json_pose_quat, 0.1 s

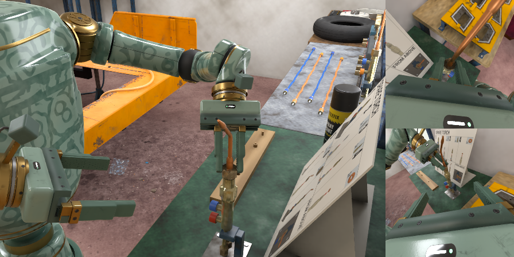R 428 -115 286, 54 75 -37, 81 -58 0, 110. L 539 77 231, 28 -64 -71, -91 -41 1, 26. Base. Camera 719 -432 602, -39 78 -48, 90 44 -1
{"right": {"position": [0.428, -0.115, 0.286], "rotation": [0.256, -0.737, -0.378, -0.499], "gripper": 0.110}, "left": {"position": [0.539, 0.077, 0.231], "rotation": [0.209, 0.777, -0.503, 0.315], "gripper": 0.026}, "base": [0.000, 0.000, 0.000]}

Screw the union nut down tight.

{"right": {"position": [0.428, -0.116, 0.286]}, "left": {"position": [0.539, 0.075, 0.231], "rotation": [0.257, 0.700, -0.604, 0.283], "gripper": 0.022}}
